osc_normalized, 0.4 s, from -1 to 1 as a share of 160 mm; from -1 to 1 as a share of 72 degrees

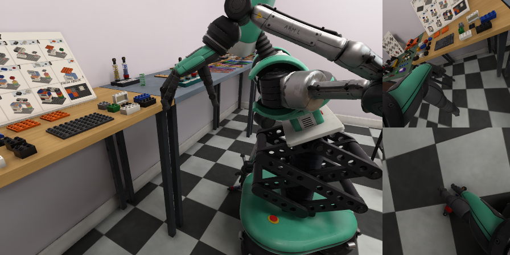R 314 -314 77, 79 14 -60, -46 -51 -72, 47, tips 69 87 86, 34 143 97, 6 155 100, -22 146 96, -49 122 85. L 362 432 887, -1 -1 -100, -98 -19 1, 96, tips 15 12 123, 21 -106 124, 4 -106 125, -13 -107 122, -28 -104 102. Base. Camera 213 902 1042, 28 -87 -41, -96 -29 -3

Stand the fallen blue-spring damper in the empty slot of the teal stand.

[0.002, 0.001, 0.002, 0.000, 0.000, 0.000, 0.03, 0.000, 0.000, 0.000, 0.000, 0.000, 0.000, -0.002, -0.002, -0.001, 0.002, 0.000, 0.005, 0.000, 0.000, 0.000, 0.000, 0.000, 0.000, 0.000, 0.000, 0.000, -1.00, 0.000, 0.000, 0.000, 0.000, 0.000, 0.000, 0.000, 0.000, 0.000, 0.000, 0.000, 0.000, 0.000, 0.000, 0.000, 0.000, 0.000, 0.000]
